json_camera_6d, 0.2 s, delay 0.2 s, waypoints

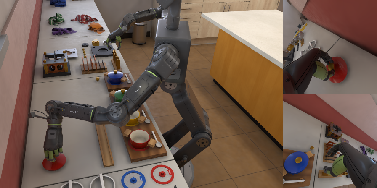R -184 -314 1708, -3 83 56, -99 -8 6, 42, tips 15 18 124, 23 75 125, 6 76 125, -10 40 66, -22 39 60. L -401 281 1138, -4 83 56, -5 -56 83, 20, tips 15 -28 124, 24 -63 125, 6 -64 125, -10 -40 64, -22 -39 58. Base. Camera 936, 4 -83 -56
{"right": {"position": [-0.184, -0.314, 1.708], "rotation": [-0.099, 0.552, -0.828, -0.995, -0.081, 0.064], "gripper": 0.042, "thumb": [0.015, 0.018, 0.124], "index": [0.023, 0.075, 0.125], "middle": [0.006, 0.076, 0.125], "ring": [-0.010, 0.040, 0.066], "little": [-0.022, 0.039, 0.060]}, "left": {"position": [-0.401, 0.281, 1.138], "rotation": [-0.998, -0.002, -0.062, -0.051, -0.561, 0.826], "gripper": 0.020, "thumb": [0.015, -0.028, 0.124], "index": [0.024, -0.063, 0.125], "middle": [0.006, -0.064, 0.125], "ring": [-0.010, -0.040, 0.064], "little": [-0.022, -0.039, 0.058]}, "base": [0.000, 0.000, 0.000]}

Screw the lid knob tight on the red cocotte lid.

{"right": {"position": [-0.184, -0.314, 1.709], "rotation": [-0.092, 0.555, -0.827, -0.995, -0.078, 0.059], "gripper": 0.042, "thumb": [0.015, 0.018, 0.124], "index": [0.024, 0.076, 0.125], "middle": [0.006, 0.076, 0.125], "ring": [-0.010, 0.041, 0.065], "little": [-0.021, 0.039, 0.060]}, "left": {"position": [-0.402, 0.285, 1.141], "rotation": [-0.937, -0.225, 0.267, 0.347, -0.517, 0.782], "gripper": 0.005, "thumb": [0.017, -0.048, 0.118], "index": [0.023, -0.053, 0.122], "middle": [0.005, -0.053, 0.121], "ring": [-0.010, -0.040, 0.060], "little": [-0.021, -0.039, 0.054]}, "base": [0.000, 0.000, 0.000]}
